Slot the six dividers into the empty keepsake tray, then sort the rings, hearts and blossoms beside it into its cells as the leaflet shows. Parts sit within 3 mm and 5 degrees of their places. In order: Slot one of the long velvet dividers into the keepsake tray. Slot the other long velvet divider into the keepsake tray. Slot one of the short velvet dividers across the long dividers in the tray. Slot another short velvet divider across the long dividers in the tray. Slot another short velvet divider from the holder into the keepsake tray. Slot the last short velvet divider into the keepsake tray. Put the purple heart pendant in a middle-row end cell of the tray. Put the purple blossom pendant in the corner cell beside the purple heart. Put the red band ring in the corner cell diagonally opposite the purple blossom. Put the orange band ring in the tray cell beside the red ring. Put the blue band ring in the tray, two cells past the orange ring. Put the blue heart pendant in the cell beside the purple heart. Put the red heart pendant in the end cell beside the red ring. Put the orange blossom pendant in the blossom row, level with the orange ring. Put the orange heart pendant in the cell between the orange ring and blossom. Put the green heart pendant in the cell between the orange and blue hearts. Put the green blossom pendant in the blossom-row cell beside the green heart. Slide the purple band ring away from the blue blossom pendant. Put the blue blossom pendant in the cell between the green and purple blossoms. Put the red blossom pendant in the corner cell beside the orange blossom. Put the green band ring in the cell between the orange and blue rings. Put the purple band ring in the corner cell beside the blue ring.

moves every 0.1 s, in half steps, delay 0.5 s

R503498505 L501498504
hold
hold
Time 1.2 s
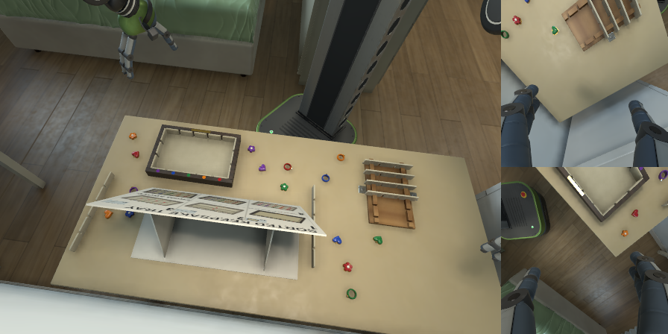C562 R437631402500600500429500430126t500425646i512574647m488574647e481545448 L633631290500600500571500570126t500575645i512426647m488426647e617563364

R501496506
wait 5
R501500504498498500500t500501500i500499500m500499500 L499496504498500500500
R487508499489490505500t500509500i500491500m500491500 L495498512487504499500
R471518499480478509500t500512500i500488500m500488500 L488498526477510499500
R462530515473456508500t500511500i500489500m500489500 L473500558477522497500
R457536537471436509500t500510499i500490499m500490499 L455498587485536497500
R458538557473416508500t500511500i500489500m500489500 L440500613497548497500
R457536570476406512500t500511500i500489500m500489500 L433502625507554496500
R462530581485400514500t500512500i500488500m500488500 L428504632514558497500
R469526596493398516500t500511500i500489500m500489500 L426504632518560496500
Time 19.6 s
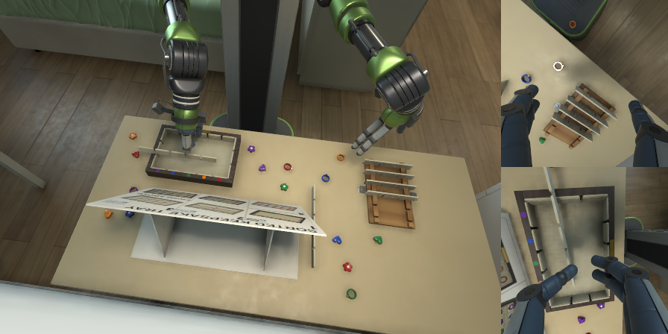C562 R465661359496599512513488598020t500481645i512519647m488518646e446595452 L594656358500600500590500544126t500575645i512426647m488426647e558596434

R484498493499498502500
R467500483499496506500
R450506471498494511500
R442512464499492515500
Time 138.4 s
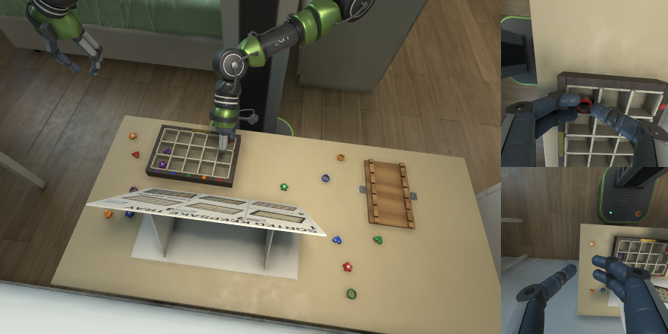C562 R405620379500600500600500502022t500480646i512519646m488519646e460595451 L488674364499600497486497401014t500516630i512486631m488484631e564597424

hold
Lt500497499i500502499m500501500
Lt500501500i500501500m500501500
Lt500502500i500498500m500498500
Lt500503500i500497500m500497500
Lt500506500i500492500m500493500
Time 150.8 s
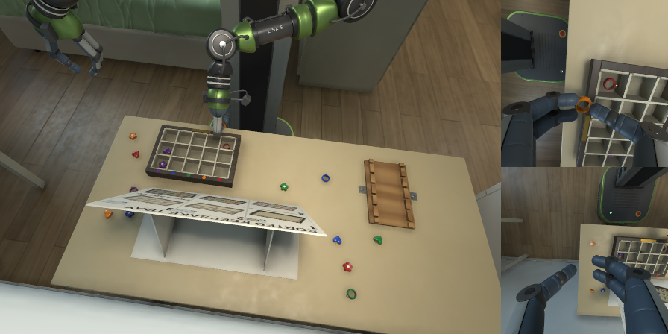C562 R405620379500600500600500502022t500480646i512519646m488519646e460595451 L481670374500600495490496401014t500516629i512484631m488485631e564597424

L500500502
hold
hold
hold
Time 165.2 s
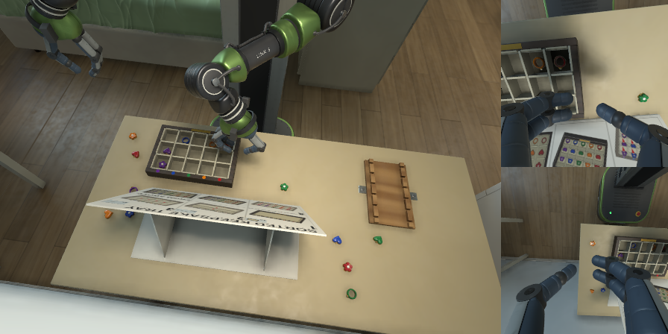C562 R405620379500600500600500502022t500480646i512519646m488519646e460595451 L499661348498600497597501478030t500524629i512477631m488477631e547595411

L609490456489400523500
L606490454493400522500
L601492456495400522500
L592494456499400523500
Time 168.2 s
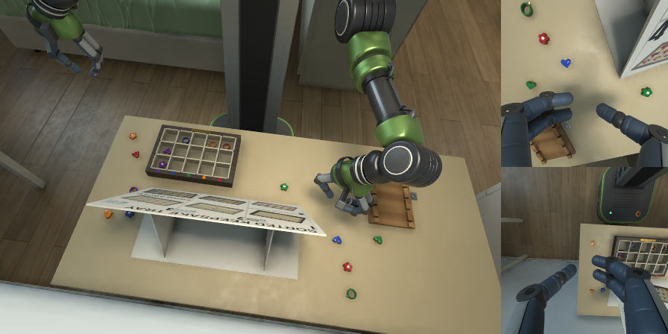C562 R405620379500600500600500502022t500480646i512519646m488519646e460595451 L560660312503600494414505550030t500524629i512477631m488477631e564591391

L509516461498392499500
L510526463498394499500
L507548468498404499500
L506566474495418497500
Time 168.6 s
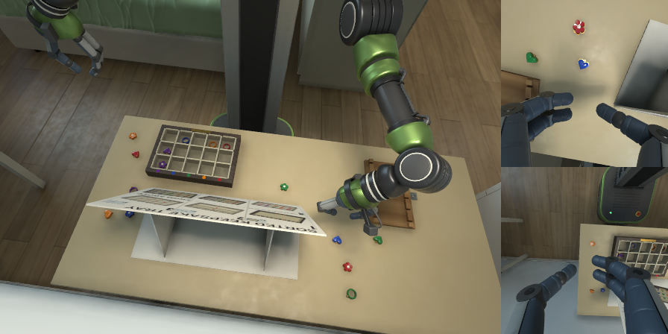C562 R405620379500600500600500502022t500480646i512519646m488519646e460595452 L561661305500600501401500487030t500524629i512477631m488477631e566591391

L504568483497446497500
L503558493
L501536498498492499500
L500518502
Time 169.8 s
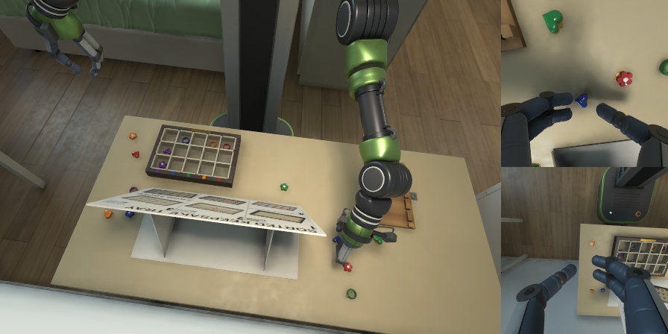C562 R405620379500600500600500502022t500480646i512519646m488519646e460595452 L564678294499600500463500407030t500524629i512477631m488477631e564591390

L497510507500502500500
hold
L500498502
hold
Lt500496500i500505500m500504500
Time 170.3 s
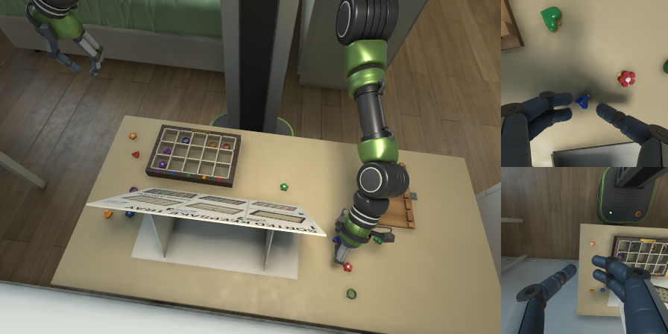C562 R405620379500600500600500502022t500480646i512519646m488519646e460595451 L563681294500600500462500407030t500524629i512477631m488477631e564591390

L502502501t500495500m500505500
L502504501498500500500i500506500m500505500
L502504501t500495500i500506499m500505500
L502502500t500495500i500506500m500505500
Lt500495500i500505500m500505500
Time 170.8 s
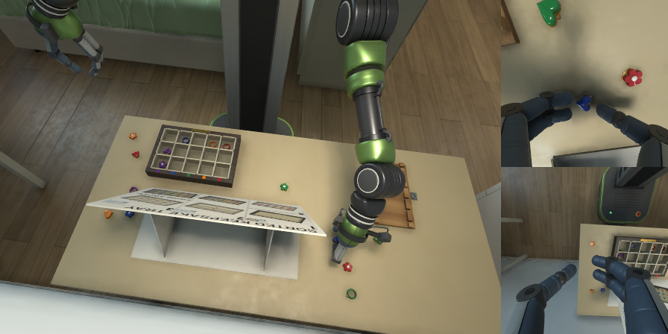C562 R405620379500600500600500502022t500480646i512519646m488519646e460595452 L563682295500600500461500408030t500524629i512477631m488477631e564591390

Lt500495500i500505500m500505500
Lt500495500i500505500m500505500
Lt500495500i500505500m500505500
Lt500499500i500501500m500501500
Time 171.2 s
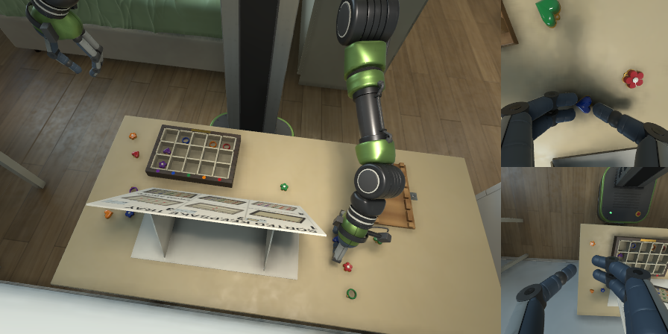C562 R405620379500600500600500502022t500480646i512519646m488519646e460595452 L563683295500600500461500408019t500519629i512483631m488482631e564590389

Lt500498498i500502498m500502498
Lt500496497i500503497m500503497
hold
Li500504498m500504498
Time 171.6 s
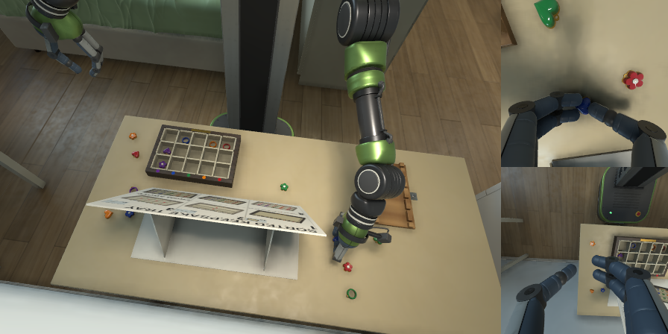C562 R405620379500600500600500502022t500480646i512519646m488519646e460595452 L564683295500600500461500408008t500513629i512489631m488488631e564590389

hold
hold
L500492502
L500482502
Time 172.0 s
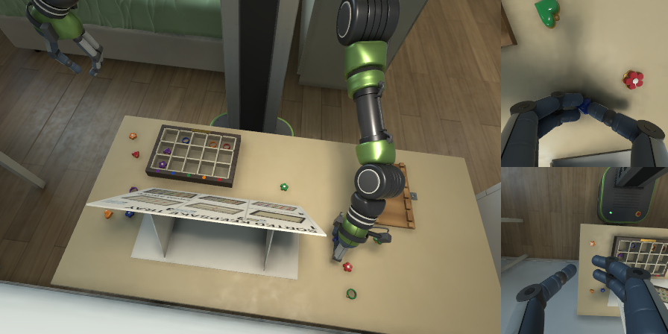C562 R405620379500600500600500502022t500480646i512519646m488519646e460595451 L564683295500600500461500408007t500512629i512489631m488488631e564590389

L500462502500502500500
L499442504500510500500
L495424515500534500500
L492416529500560500500
L489432542500584500500
L488456546500598500500
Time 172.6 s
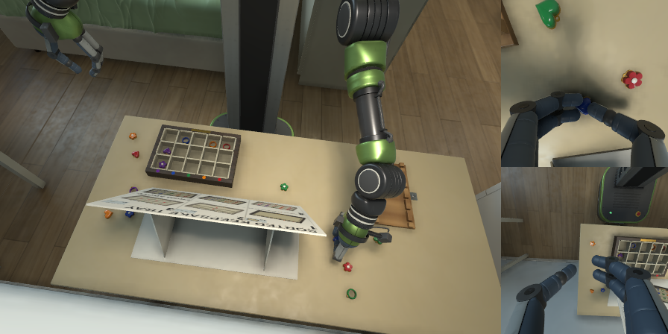C562 R405620379500600500600500502022t500480646i512519646m488519646e460595451 L564682295500600499461500408007t500512629i512489631m488488631e564591390

L487480548502604500500
L486492546502606501500
L486498546502608501500
L485500549502608501500
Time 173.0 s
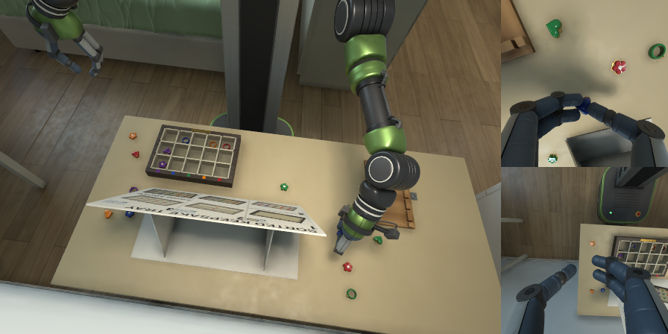C562 R405620379500600500600500502022t500480646i512519646m488519646e460595452 L563670297500600499446500416007t500512629i512489631m488488631e564592395

L485500549502608501500
L485500549500606500500
L485502549497606497500
L485502549490604494500
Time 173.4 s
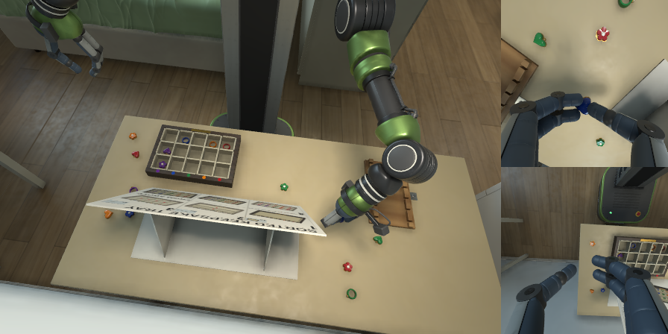C562 R405620379500600500600500502022t500480646i512519646m488519646e460595451 L561665305501600499407500462007t500512629i512489631m488488631e565593396

L481502550479602491500
L477500551471598490500
L470500548469598489500
L464500546472598486500
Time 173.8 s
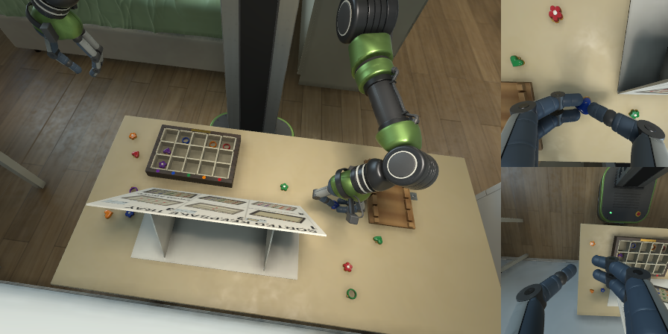C562 R405620379500600500600500502022t500480646i512519646m488519646e460595451 L559665312500600499402500519007t500512629i512489631m488488631e565592393

L450500543477600483500
L439500539484600483500
L426498536490600482500
L418498534496600482500
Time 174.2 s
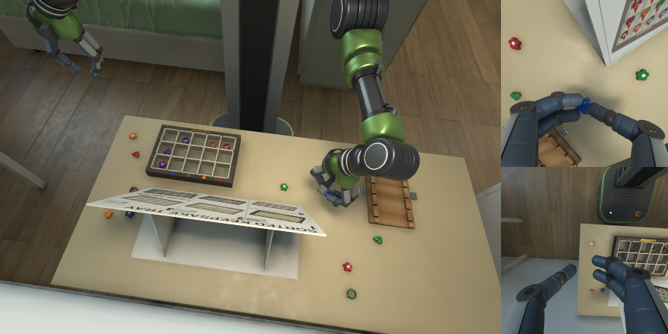C562 R405620379500600500600500502022t500480646i512519646m488519646e460595452 L555665321501599487438511578007t500512629i512489631m488488631e562594400

L407498534500600482500
L406498530502596483500
L433498522502566489500
L468500512501532496500
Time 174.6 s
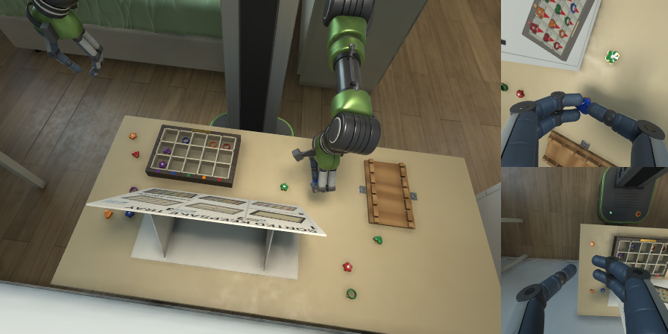C562 R405620379500600500600500502022t500480646i512519646m488519646e460595451 L547665328497596472496528596007t500513629i512489631m488488631e560596412

hold
L500500502
hold
L495498503500506500500
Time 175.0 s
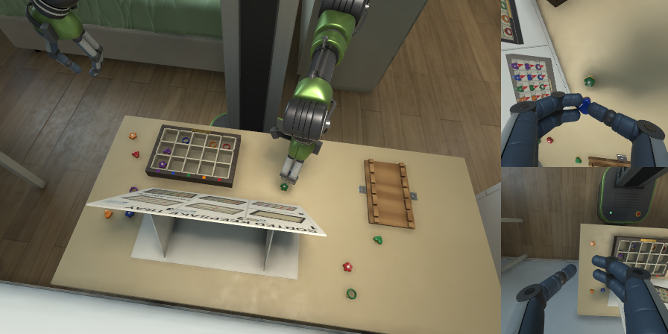C562 R405620379500600500600500502022t500480646i512519646m488519646e460595451 L531665334491596474555527579007t500513629i512489631m488488631e558596415

L465498510504536493500
L431498520509568486500
L406498526514592480500
L398496528517598477500
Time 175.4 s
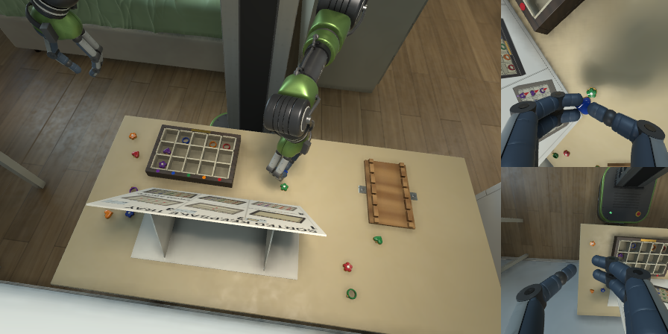C562 R405620379500600500600500502022t500480646i512519646m488519646e460595451 L527665335489596476566525571007t500513629i512489631m488488631e557596414

L398496528519600477500
L398496528518600479500
L398498530513602485500
L396498531506604492500
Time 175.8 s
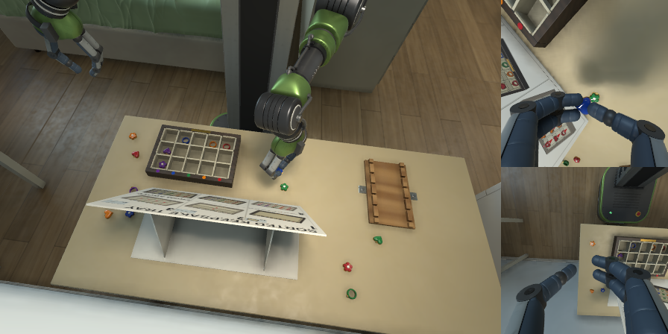C562 R405620379500600500600500502022t500480646i512519646m488519646e460595451 L522665337489597480579521558007t500513629i512489631m488488631e555596413

L397498533502604500500
L397496533500604502500
L397496533500604502500
L397498533500606502500
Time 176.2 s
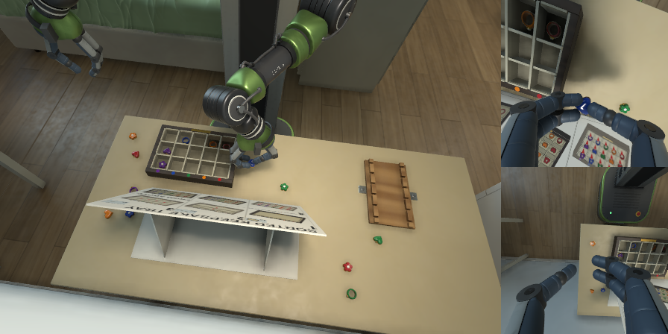C562 R405620379500600500600500502022t500480646i512519646m488519646e460595451 L504665342496600497600505502007t500512629i512489631m488488631e546594407

L397502533501606504500
L396506531501604504500
L402516529501596504500
L416528526499584502500
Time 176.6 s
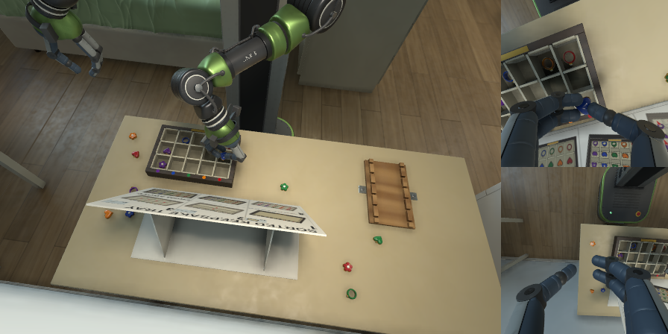C562 R405620379500600500600500502022t500480646i512519646m488519646e460595451 L487665347499600501586502448007t500512629i512489631m488488631e540593407

L445540519500558502500
L470544511501534504500
L491532504
L498516500
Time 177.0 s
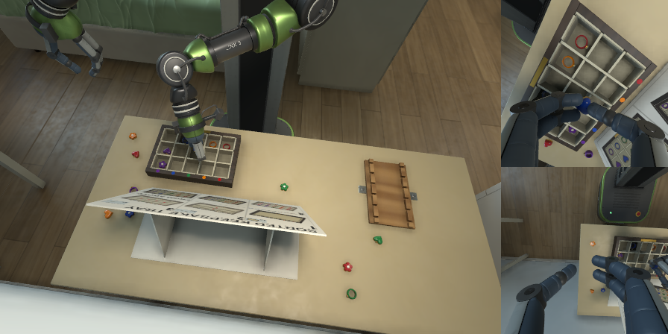C562 R405620379500600500600500502022t500480646i512519646m488519646e460595451 L466665353500600503529503404007t500513629i512489631m488488631e535592409

hold
hold
hold
hold
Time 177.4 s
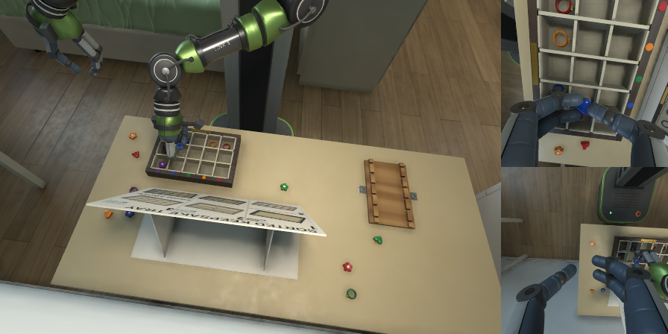C562 R405620379500600500600500502022t500480646i512519646m488519646e460595451 L455670357502600503490503401007t500513629i512489631m488488631e530590408

hold
hold
hold
L505498503
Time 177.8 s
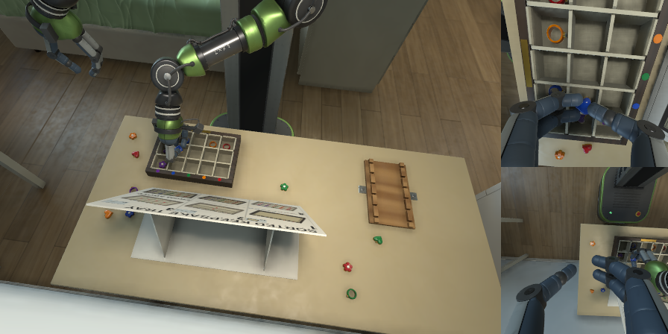C562 R405620379500600500600500502022t500480646i512519646m488519646e460595451 L454674357500600503487503401007t500512629i512489631m488488631e530590408

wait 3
L502506501
L502512501
L500512502498502499500
hold
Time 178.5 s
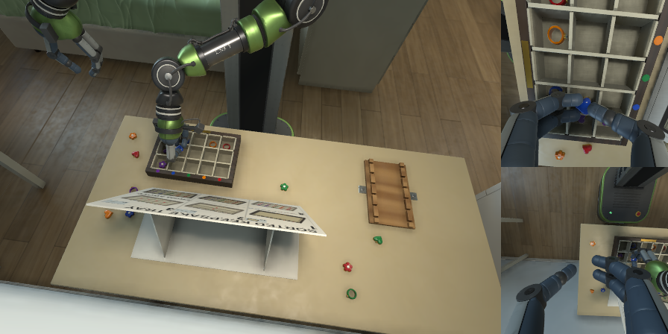C562 R405620379500600500600500502022t500480646i512519646m488519646e460595451 L454674357500600503487503401007t500512629i512489631m488488631e530590408

hold
L502500501
hold
hold
Rt500492503i500508503m500508503
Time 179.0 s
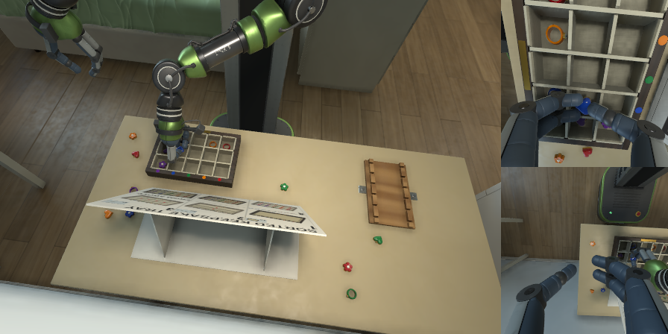C562 R405620379500600500600500502022t500480646i512519646m488519646e460595451 L454675357500600503487503401007t500512629i512489631m488488631e530590408

Rt500475505i500525505m500525505
Rt500458503i500543503m500543503
Rt500457498i500546498m500546498
Rt500469495i500534495m500534495
Rt500482495
hold
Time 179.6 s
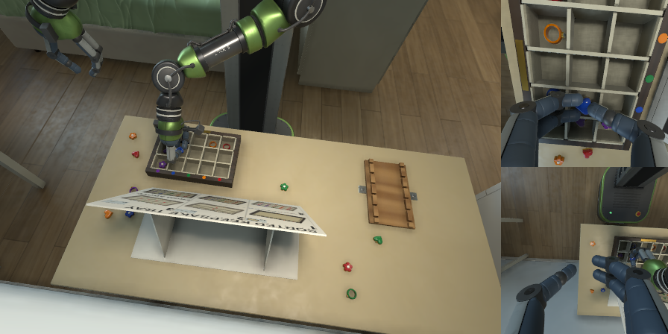C562 R405620379500600500600500502024t500479646i512520647m488520647e460595451 L454676357501600502486502401007t500512629i512489631m488488631e529590408

Ri500502499m500502499
Rt500504500i500496500m500496500 Li500503498m500502499
Rt500512500i500488500m500488500 Lt500499500i500501500m500501500
Rt500512500 Lt500501500i500499500m500499500
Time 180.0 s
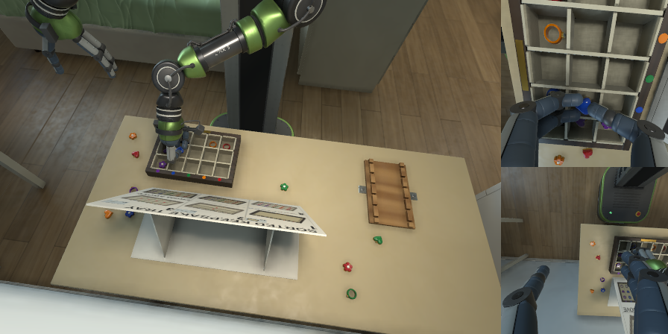C562 R405620379500600500600500502116t500434648i512567649m488567649e460595451 L454676357501600502486502401007t500512629i512489631m488488631e529590408

Rt500511499i500490499m500490499 Lt500503500i500498500m500498500
Rt500511499i500490499m500490499 Lt500504500i500496500m500496500
Rt500511500i500489500m500489500 Lt500508500i500491500m500492500
Rt500512500i500488500m500488500 Lt500512500i500486500m500488500
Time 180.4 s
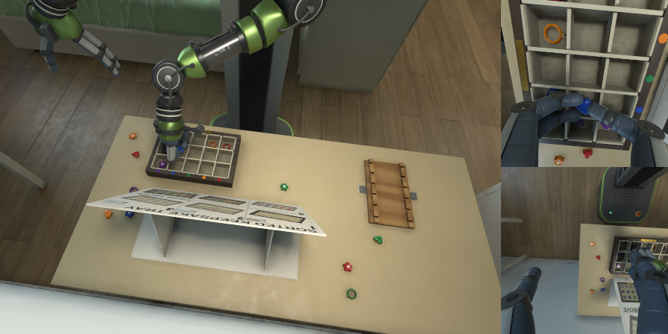C562 R405620379500600500600500502126t500428646i512571647m488571647e460595451 L454676357501600502486502401007t500512629i512489631m488488631e529590408

Rt500513497i500488499m500488499
Rt500512493i500488495m500488495 Lt500509500
Rt500513487i500488489m500488489 Lt500507501
Rt500512486i500487485m500487485 Lt500505501
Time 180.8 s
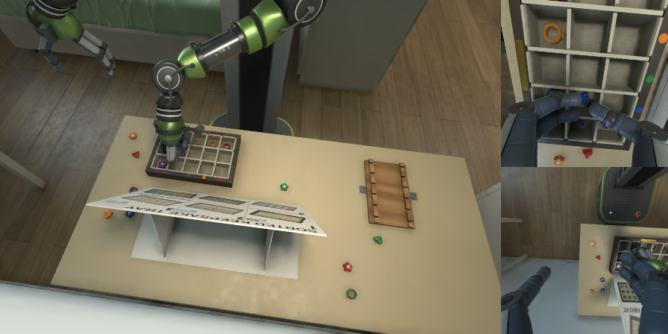C562 R405620379500600500600500502096t500443645i512557647m488557647e460595451 L454676357501600502486502401012t500515630i512487631m488485631e529590408

Rt500511490i500489488m500489488 Lt500501501
Rt500511496i500490494m500490494 Lt500499500
Rt500499499i500501500m500501500 Lt500498500
Rt500506497i500495498m500495498
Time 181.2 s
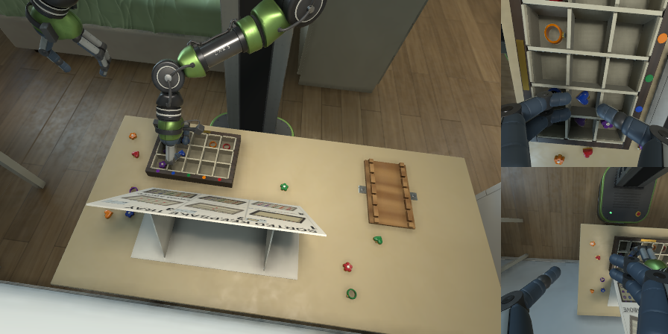C562 R405620379500600500600500502066t500459641i512542644m488542644e460595451 L454675357501600502486502401034t500526629i512474631m488475631e529590408

Rt500501499i500498499m500498499
Rt500508498i500494498m500494498
Rt500511496i500492497m500492497
Rt500500501i500499500m500499500
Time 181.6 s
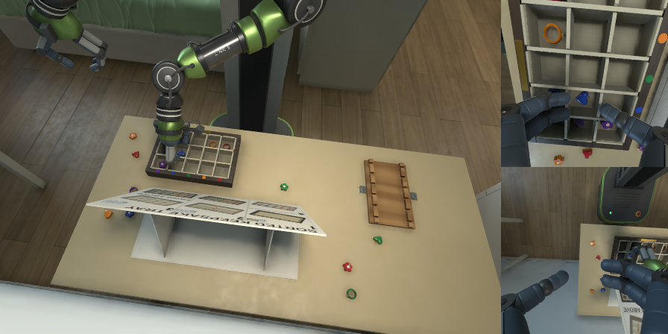C562 R405620379500600500600500502038t500472630i512528631m488528631e460595451 L454676357501600502486502401037t500528630i512474631m488474631e529590408

Rt500504499i500496499m500496499
R504502501500498500500t500495503i500501502m500501502 L502494501
R508518492500488500500 L504476501500498500500
R514538482500476500500 L513454501500496500500
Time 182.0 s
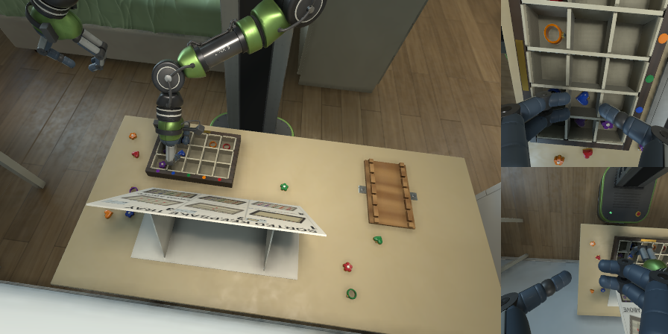C562 R405620379500600500600500502031t500476628i512525630m488525630e460595451 L454676357501600502486502401036t500527630i512474631m488474631e529590408

R524566470500458500500 L539438501500484500500
R532586460500446500500 L573434503500470500500
R536600454498436500500 L604448504500456500500
R540604452498434500500 L620466504500448500500
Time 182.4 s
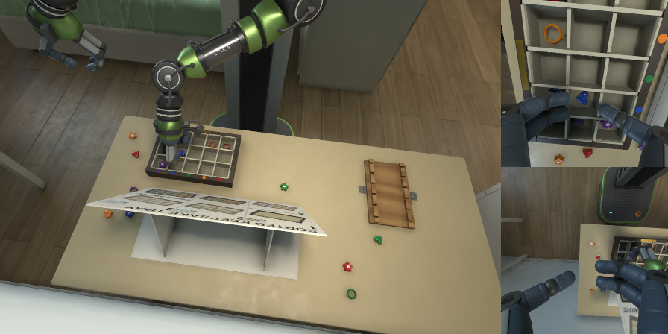C562 R405620379500600500600500503026t500479628i512522630m488522630e460595451 L454675357501600502486502401036t500527630i512474631m488474631e529590408

R538606450498432500500 L628484505500442498500
R538606450498434500500 L630490504500442498500
R534608453498436499500 L630494504500442498500
R533610457498442499500 L630494504500442498500
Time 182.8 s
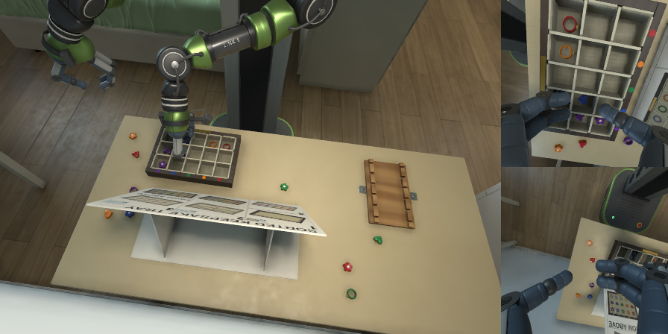C562 R409633373501600501596499529029t500476629i512522630m488522630e460594454 L462665357500600502498502400036t500527630i512474631m488474631e536593411

R527612465496452499500 L632494504500442498500
R520608473496464501500 L632494504500442498500
R513590485498478500500 L630494504500442498500
R506566492498488500500 L630494504500442498500
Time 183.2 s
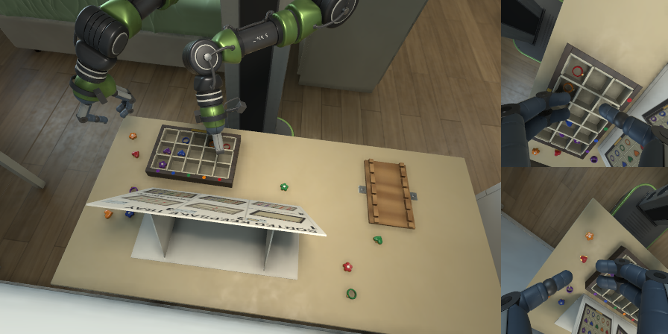C562 R415652364500600501576499565029t500476629i512522630m488522630e459594456 L484661357499600502531502405036t500527630i512474631m488474631e550596417

R502536500 L630494504500442498500
R500516502 L630494504499442496500
L628492505499442496500
L628492505499442496500
